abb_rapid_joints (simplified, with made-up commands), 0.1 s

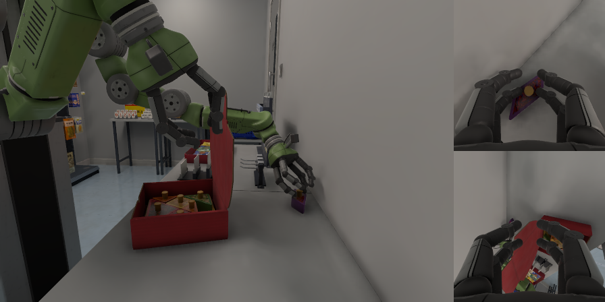R joints 16 -11 78 68 94 -152 -141, 540 -210 1029, 37 38 -85, -80 -33 -50, 24, tips 18 -20 146, 18 20 147, -18 20 147, -18 -20 146. L joints 7 23 41 21 65 -70 39, 738 123 820, 51 -56 -65, -74 -68 0, 24, tips 18 20 147, 18 -20 146, -18 -20 146, -18 20 146. Torso joints 667. Base. Camera 654 -579 1083, -19 96 -23, 98 20 1
T_ROB_R: MoveAbsJ [16.3,-11.4,78.2,67.6,94.2,-151.9,-140.6], v10, fine, tool0;
T_ROB_R: g_MoveTo 23.8;
T_ROB_R: Set_thumb [18.4,-19.8,146.3];
T_ROB_R: Set_index [18.4,20.0,146.7];
T_ROB_R: Set_middle [-18.4,20.5,146.5];
T_ROB_R: Set_ring [-18.4,-20.3,146.5];
T_ROB_L: MoveAbsJ [7.1,22.7,40.5,20.6,64.9,-69.8,39.3], v10, fine, tool0;
T_ROB_L: g_MoveTo 23.9;
T_ROB_L: Set_thumb [18.4,20.0,146.6];
T_ROB_L: Set_index [18.4,-19.9,146.4];
T_ROB_L: Set_middle [-18.4,-20.2,146.4];
T_ROB_L: Set_ring [-18.4,20.2,146.5];
Set_torso [667.3];
Set_base [0.0,0.0,0.0];

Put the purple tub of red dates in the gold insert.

T_ROB_R: MoveAbsJ [16.3,-11.3,78.2,67.6,94.1,-151.9,-140.7], v10, fine, tool0;
T_ROB_R: Set_index [18.4,19.9,145.9];
T_ROB_R: Set_middle [-18.4,20.6,147.1];
T_ROB_R: Set_ring [-18.4,-20.4,146.4];
T_ROB_L: MoveAbsJ [7.1,22.8,40.5,20.6,64.8,-69.8,39.3], v10, fine, tool0;
T_ROB_L: g_MoveTo 21.1;
T_ROB_L: Set_thumb [18.4,17.0,146.6];
T_ROB_L: Set_index [18.4,-17.9,146.4];
T_ROB_L: Set_middle [-18.4,-18.2,146.4];
T_ROB_L: Set_ring [-18.4,18.2,146.5];
